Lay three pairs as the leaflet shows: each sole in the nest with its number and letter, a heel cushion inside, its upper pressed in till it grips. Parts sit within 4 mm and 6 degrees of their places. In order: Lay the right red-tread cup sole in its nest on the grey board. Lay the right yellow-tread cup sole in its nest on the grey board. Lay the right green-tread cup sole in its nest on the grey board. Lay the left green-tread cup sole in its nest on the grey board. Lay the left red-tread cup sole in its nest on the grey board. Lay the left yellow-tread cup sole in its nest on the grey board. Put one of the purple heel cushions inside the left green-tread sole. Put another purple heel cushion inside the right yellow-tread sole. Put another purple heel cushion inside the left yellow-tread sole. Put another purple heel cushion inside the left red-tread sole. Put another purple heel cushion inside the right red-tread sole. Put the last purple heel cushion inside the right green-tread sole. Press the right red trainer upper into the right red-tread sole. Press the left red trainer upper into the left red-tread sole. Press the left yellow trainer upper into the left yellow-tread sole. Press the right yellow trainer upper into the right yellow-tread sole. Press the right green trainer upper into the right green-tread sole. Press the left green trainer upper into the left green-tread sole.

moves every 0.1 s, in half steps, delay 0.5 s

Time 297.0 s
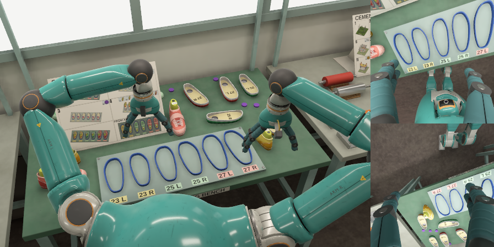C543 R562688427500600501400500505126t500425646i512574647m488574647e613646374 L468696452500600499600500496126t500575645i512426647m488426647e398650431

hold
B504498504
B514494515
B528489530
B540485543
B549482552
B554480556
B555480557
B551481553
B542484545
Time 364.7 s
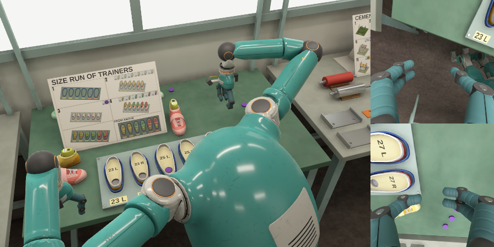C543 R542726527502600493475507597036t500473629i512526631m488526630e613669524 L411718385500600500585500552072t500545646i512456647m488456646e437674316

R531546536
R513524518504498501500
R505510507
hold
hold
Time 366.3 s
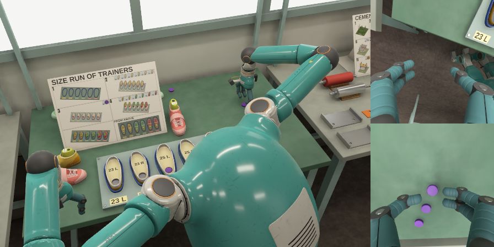C543 R565747554500600500475500597036t500473629i512526631m488526630e624668512 L411718385500600500585500552072t500545646i512456647m488456646e437674316

Rt500498500i500499500m500500499
Rt500497499i500501499m500501499
Ri500503499
Rt500501500i500501500m500498500
R500498498i500500501
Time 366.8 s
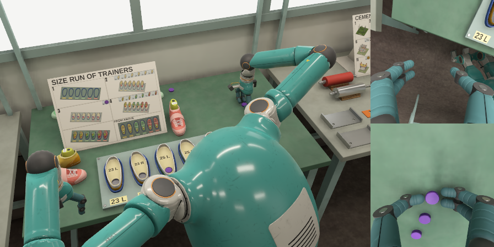C543 R565754554500600501475499597023t500480630i512520631m488520631e623668514 L411718385500600500585500552072t500545646i512456647m488456646e437674316

R500492498i500499500
R498474498t500501500m500498500
R493454495498500500500i500499500
R475436478e505504495
R456424458496500499500e499506504
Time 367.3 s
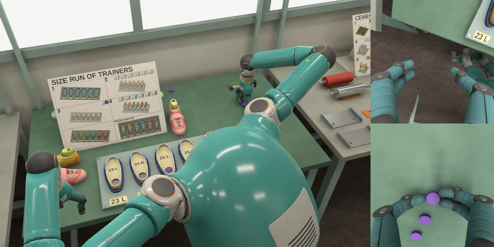C543 R565754554500600501475499597022t500480628i512519629m488519630e623668515 L411718385500600500585500552072t500545646i512456647m488456646e437674316

R433420438494500497500t500502500i500499500e484504522
R416428421494500497500e467504539
R407448411494500499500
R404464409492500499500i500499500m500498500
R404482409492500499500
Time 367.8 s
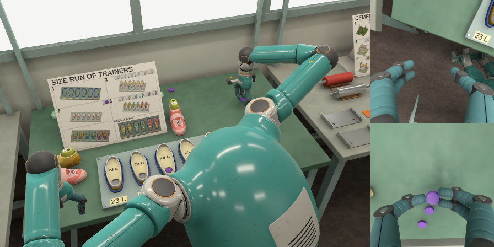C543 R561742550500600499475501597021t500480629i512518630m488518630e624668513 L412718385500600500585500552072t500545646i512456647m488456646e437674316

R404496409492500499500t500502499
R404500409492500499500i500499500m500497499
R404500409492500499500e373498556
R406500409492500499500
R404500409492500499500
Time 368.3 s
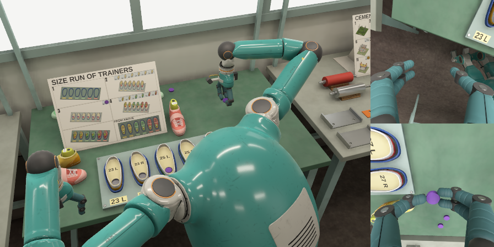C543 R538727527502600494475506597019t500481629i512517630m488518630e613669524 L412718385500600500585500552072t500545646i512456647m488456646e437674316

R404502409492500499500
R404502409492500501500e356498498
R404500409494500501500
R404500407494500499500
R404500407492500499500
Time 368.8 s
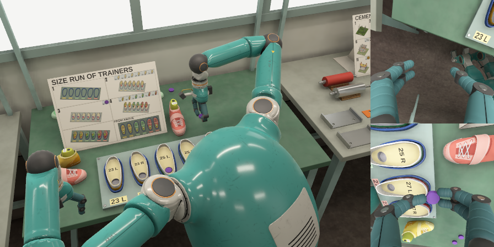C543 R511727502504599488474513596019t500481629i512516630m488518631e580670540 L411718385500600500585500552072t500545646i512456647m488456646e437674316

R404504409492500501500e381502450
R406518409494500501500
R409534412494500501500
R419552424494500501500
R435562440494500501500
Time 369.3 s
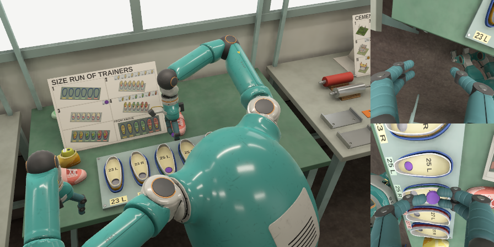C543 R485727476506598482475519595019t500481629i512516630m488518631e540670539 L411718385500600500585500552072t500545646i512456647m488456646e437674316

R460550463
R481528483
R493512495
hold
hold
